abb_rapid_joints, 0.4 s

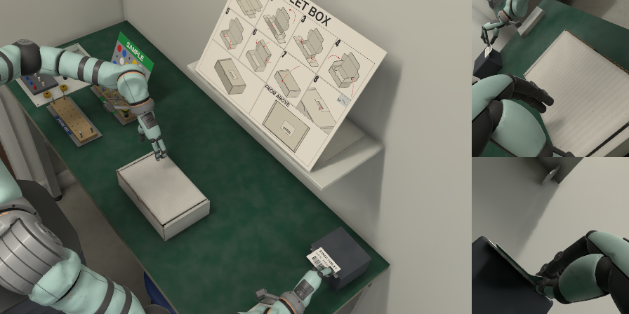R joints 26 32 4 40 -18 40 27, 617 -487 80, 86 0 -50, 50 0 86, 0, tips 13 37 104, 19 44 106, 3 45 105. L joints 60 43 -60 90 -111 72 121, 476 79 126, 0 7 -100, -4 100 7, 67, tips 13 1 105, 17 -79 105, 3 -79 105. Torso joints 295. Base. Camera 11 -763 1216, 45 47 -76, 77 -63 6
T_ROB_R: MoveAbsJ [26.1,32.3,3.9,40.0,-18.2,40.1,26.6], vmax, fine, tool0;
T_ROB_R: g_MoveTo 0.0;
T_ROB_R: Set_thumb [13.1,36.8,104.2];
T_ROB_R: Set_index [19.0,44.2,106.1];
T_ROB_R: Set_middle [3.1,45.0,104.6];
T_ROB_L: MoveAbsJ [60.0,43.1,-59.7,89.5,-111.0,71.9,121.1], vmax, fine, tool0;
T_ROB_L: g_MoveTo 67.2;
T_ROB_L: Set_thumb [12.7,0.6,104.6];
T_ROB_L: Set_index [17.5,-79.2,105.2];
T_ROB_L: Set_middle [3.4,-79.3,105.0];
Set_torso [294.7];
Set_base [0.0,0.0,0.0];

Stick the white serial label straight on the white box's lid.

T_ROB_R: MoveAbsJ [23.0,35.0,1.1,49.9,-16.6,28.0,35.6], vmax, fine, tool0;
T_ROB_R: Set_thumb [15.9,58.9,93.2];
T_ROB_R: Set_index [16.1,25.3,97.3];
T_ROB_R: Set_middle [3.7,38.3,101.1];
T_ROB_L: MoveAbsJ [60.0,43.1,-59.7,89.6,-111.0,71.9,121.1], vmax, fine, tool0;
T_ROB_L: g_MoveTo 66.8;
T_ROB_L: Set_thumb [12.8,0.4,104.6];
T_ROB_L: Set_index [17.4,-79.3,105.2];
T_ROB_L: Set_middle [3.5,-79.0,105.4];
